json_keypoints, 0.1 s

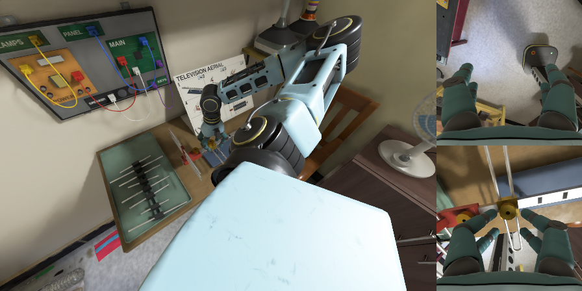R 265 -428 913, 0 0 -100, -66 -75 -1, 37, tips 19 -27 131, 19 26 131, -19 26 131, -19 -26 131. L 304 439 1112, 0 0 -100, 0 -100 0, 112, tips 19 66 131, 19 -66 131, -19 -66 131, -19 66 131. Base. Head -66 52. Camera 82 -69 1416, 25 -56 -79, -91 -41 0
{"right": {"points": [264.7, -428.8, 1032.6, 284.0, -407.2, 912.8, 246.5, -449.7, 912.5], "thumb": [18.6, -26.7, 130.9], "index": [18.6, 26.3, 130.9], "middle": [-18.6, 26.4, 130.8], "ring": [-18.6, -25.9, 131.2]}, "left": {"points": [304.4, 439.4, 1231.9, 304.1, 373.5, 1112.0, 304.2, 505.2, 1111.9], "thumb": [18.6, 66.0, 131.1], "index": [18.6, -66.1, 131.0], "middle": [-18.6, -66.1, 131.0], "ring": [-18.6, 66.1, 131.1]}, "base": [0.0, 0.0, 0.000], "head": [-1.153, 0.907]}

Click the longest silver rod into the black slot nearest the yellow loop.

{"right": {"points": [265.2, -429.0, 1050.5, 284.5, -407.3, 930.6, 246.8, -450.1, 930.4], "thumb": [19.0, -27.2, 130.9], "index": [18.6, 26.4, 130.8], "middle": [-18.6, 26.5, 130.8], "ring": [-18.6, -25.9, 131.0]}, "left": {"points": [304.1, 439.7, 1231.9, 304.0, 373.7, 1112.0, 304.1, 505.4, 1111.8]}, "base": [0.1, 0.1, 0.000]}
